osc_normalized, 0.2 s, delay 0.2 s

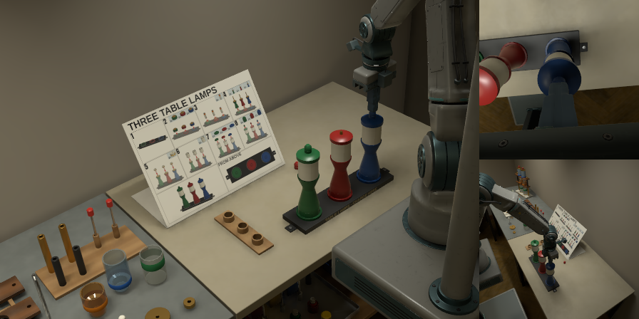R 446 -214 1025, 1 0 -100, -1 -100 0, 0. Base. Camera -512 909 1899, 67 -48 -57, -62 -78 -7

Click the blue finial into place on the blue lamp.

[0.077, 0.049, 0.073, 0.000, 0.000, 0.000, 0.31, 0.000, 0.000, 0.000]
